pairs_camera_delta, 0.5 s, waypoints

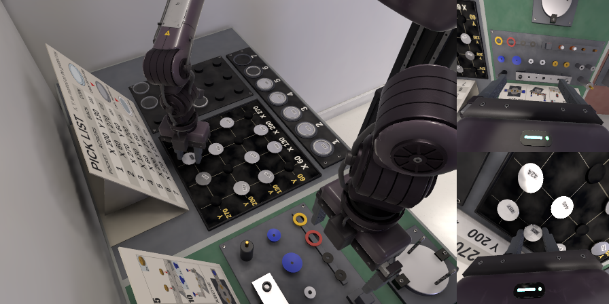R -101 11 909, 2 62 79, 97 19 -17, 39. L 172 146 525, 2 62 79, 47 69 -55, 110. Base. Camera 742, -2 -62 -79

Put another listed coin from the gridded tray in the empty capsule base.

R: position x=+0 y=-7 z=-5 rotation rx=+0.0 ry=-0.1 rz=+0.1 grip=-6 | L: position x=-1 y=+0 z=+0 | base forward=+0 left=+0 turn_left=+0.0
